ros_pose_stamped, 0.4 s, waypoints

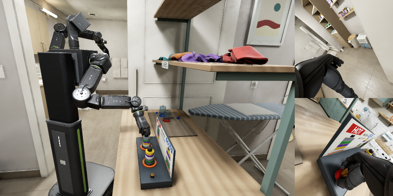R -84 -571 58, 0 0 -100, -63 -78 0, 24, tips 12 18 105, 20 55 106, 5 54 106, -9 36 47, -18 35 43. L 472 33 493, 0 0 -100, -100 0 0, 81, tips 13 10 103, 18 -89 104, 3 -90 105, -11 -90 102, -24 -88 86. Base. Camera -781 -802 493, 92 29 -27, 31 -95 2
right_pose: {position: {x: -0.0837, y: -0.5709, z: 0.0585}, orientation: {x: 0.942, y: -0.335, z: 0.000, w: 0.001}}
right_gripper: {position: 0.0236}
right_thumb: {thumb_x: 0.0119, thumb_y: 0.0184, thumb_z: 0.1045}
right_index: {index_x: 0.0205, index_y: 0.0547, index_z: 0.1058}
right_middle: {middle_x: 0.0052, middle_y: 0.0544, middle_z: 0.1055}
right_ring: {ring_x: -0.0088, ring_y: 0.0356, ring_z: 0.0472}
right_little: {little_x: -0.0184, little_y: 0.0354, little_z: 0.0426}
left_pose: {position: {x: 0.4723, y: 0.0325, z: 0.4928}, orientation: {x: -0.708, y: 0.707, z: 0.001, w: 0.000}}
left_gripper: {position: 0.0806}
left_thumb: {thumb_x: 0.0127, thumb_y: 0.0103, thumb_z: 0.1033}
left_index: {index_x: 0.0177, index_y: -0.0890, index_z: 0.1043}
left_middle: {middle_x: 0.0033, middle_y: -0.0895, middle_z: 0.1052}
left_ring: {ring_x: -0.0105, ring_y: -0.0901, ring_z: 0.1021}
left_little: {little_x: -0.0237, little_y: -0.0879, little_z: 0.0857}
base: {forward: 0.0000, left: 0.0000, turn_left: 0.000}

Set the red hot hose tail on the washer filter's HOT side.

right_pose: {position: {x: -0.0754, y: -0.5645, z: 0.0954}, orientation: {x: 0.963, y: -0.270, z: -0.001, w: 0.001}}
right_gripper: {position: 0.0481}
right_thumb: {thumb_x: 0.0130, thumb_y: 0.0059, thumb_z: 0.1045}
right_index: {index_x: 0.0202, index_y: 0.0704, index_z: 0.1053}
right_middle: {middle_x: 0.0052, middle_y: 0.0718, middle_z: 0.1047}
right_ring: {ring_x: -0.0088, ring_y: 0.0341, ring_z: 0.0512}
right_little: {little_x: -0.0184, little_y: 0.0338, little_z: 0.0451}
left_pose: {position: {x: 0.4725, y: 0.0321, z: 0.4927}, orientation: {x: -0.708, y: 0.707, z: 0.001, w: 0.000}}
base: {forward: -0.0002, left: 0.0000, turn_left: 0.000}
